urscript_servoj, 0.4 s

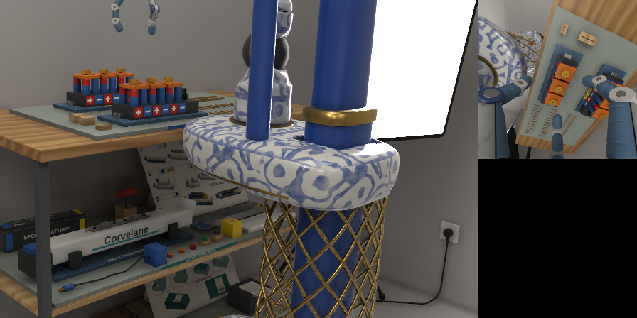R joints -21 -6 5 111 0 75 36, 353 147 1117, 1 0 -100, 99 -16 1, 88, tips 0 -52 147, 45 26 147, -45 26 147. Torso joints 519. Base. Camera -907 1133 1186, 65 -72 -24, -73 -68 5
servoj([-0.3692, -0.0968, 0.0921, 1.9299, 0.0029, 1.3027, 0.6241])
rq_move(97)
set_thumb([0.000, -0.052, 0.147])
set_index([0.045, 0.026, 0.147])
set_middle([-0.045, 0.026, 0.147])
set_torso([0.519])
set_base([0.000, 0.000, 0.0000])

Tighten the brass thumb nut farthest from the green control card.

halt
